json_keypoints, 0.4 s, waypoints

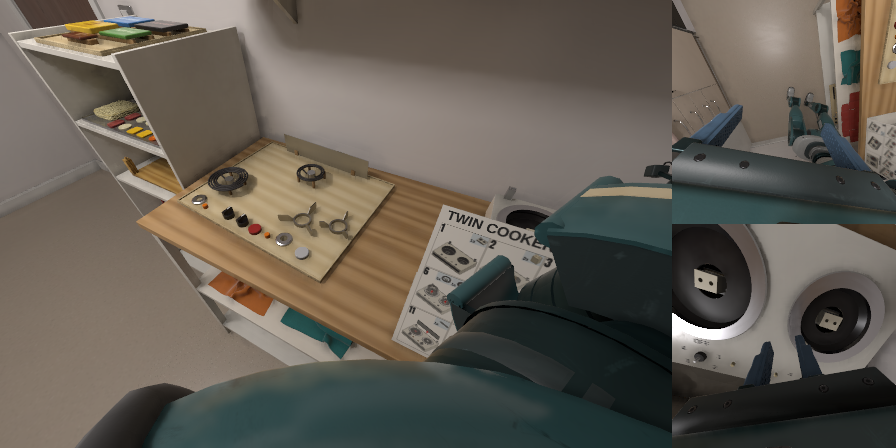R 40 -755 137, 1 1 -100, -54 -84 -1, 31. L 328 296 493, 0 0 -100, 0 -100 0, 110. Base. Head -34 46. Camera 96 -46 565, 58 -39 -72, -56 -83 0
{"right": {"points": [39.5, -756.6, 257.0, 53.9, -733.8, 137.3, 26.3, -777.2, 136.7]}, "left": {"points": [328.2, 295.5, 613.4, 328.3, 230.5, 493.4, 328.3, 360.5, 493.4]}, "base": [0.0, 0.0, 0.000], "head": [-0.599, 0.797]}

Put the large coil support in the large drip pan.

{"right": {"points": [93.7, -711.3, 259.1, 107.3, -688.0, 139.4, 81.4, -732.4, 138.9]}, "left": {"points": [328.3, 295.6, 613.2, 328.3, 230.6, 493.2, 328.3, 360.6, 493.2]}}
